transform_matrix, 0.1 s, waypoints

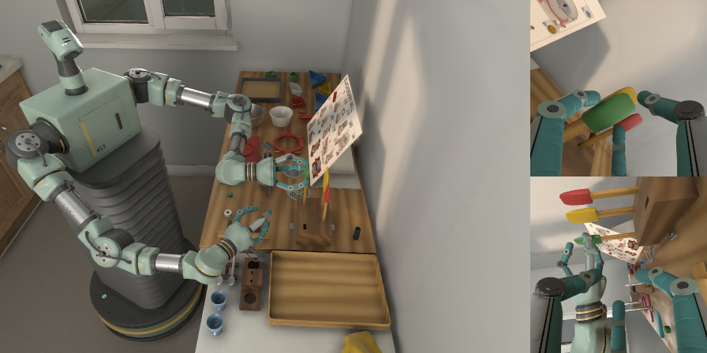R 651 60 126, 15 99 -4, -60 6 -80, 49, tips 0 -32 147, 28 16 146, -28 16 147. L 708 224 211, 88 47 5, -4 -2 100, 54, tips 0 35 147, 30 -17 147, -31 -17 147. Base. Camera 1027 -570 959, -37 64 -67, 87 50 0
right matrix: 0.786 -0.600 0.148 0.651 -0.140 0.060 0.988 0.060 -0.602 -0.797 -0.037 0.126; gripper: 0.049; thumb: 0.000 -0.032 0.147; index: 0.028 0.016 0.146; middle: -0.028 0.016 0.147
left matrix: -0.470 -0.041 0.882 0.708 0.883 -0.024 0.469 0.224 0.002 0.999 0.047 0.211; gripper: 0.054; thumb: 0.000 0.035 0.147; index: 0.030 -0.017 0.147; middle: -0.031 -0.017 0.147
base: 0.000 0.000 0.000

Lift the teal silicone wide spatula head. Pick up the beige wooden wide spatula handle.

right matrix: 0.744 -0.650 0.152 0.651 -0.176 0.028 0.984 0.059 -0.644 -0.759 -0.093 0.125
left matrix: -0.469 0.033 0.882 0.695 0.883 0.008 0.469 0.219 0.009 0.999 -0.033 0.211; gripper: 0.055; thumb: 0.000 0.036 0.147; index: 0.031 -0.018 0.147; middle: -0.031 -0.018 0.147
base: 0.000 0.000 0.001
